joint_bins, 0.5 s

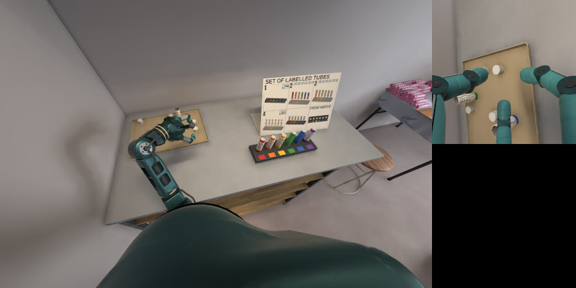R joints -19 23 118 -70 -80 -144, 556 -44 153, 46 -54 -71, -47 53 -70, 46, tips 0 -31 152, 27 16 152, -27 16 152. Torso joints 605. Base. Head -18 53. Camera 100 -23 641, 56 -19 -80, -32 -95 0

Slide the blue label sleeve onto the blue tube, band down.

116 148 75 148 165 147 80 128 128 128 128 128 128 128 128 128 128 128 128 128 128 128
